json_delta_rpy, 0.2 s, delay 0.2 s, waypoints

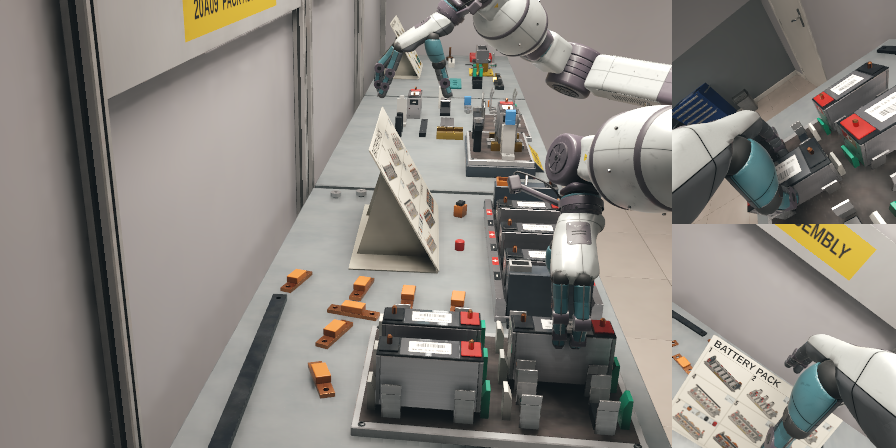R 780 -310 334, 0 0 -100, 100 0 0, 119, tips 21 -14 152, 30 130 154, 6 130 155. L 559 338 104, -1 -1 -100, -6 -100 1, 49, tips 21 -22 154, 30 -91 155, 6 -91 155. Base. Camera 814 1405 660, 8 -93 -35, -100 -8 0

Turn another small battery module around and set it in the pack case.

{"right": {"position": {"x": 0.3, "y": 0.0, "z": 0.4}, "thumb": {"thumb_x": -0.1, "thumb_y": 0.1, "thumb_z": 0.0}, "index": {"index_x": 0.0, "index_y": -0.1, "index_z": 0.0}}, "left": {"position": {"x": -0.9, "y": -0.6, "z": 9.0}, "rotation": {"roll": 0.0, "pitch": -0.2, "yaw": -0.3}, "grip": 0.27, "thumb": {"thumb_x": 3.0, "thumb_y": -33.8, "thumb_z": -9.0}, "index": {"index_x": -0.3, "index_y": 21.9, "index_z": -5.9}, "middle": {"middle_x": -0.1, "middle_y": 12.3, "middle_z": -4.2}}}
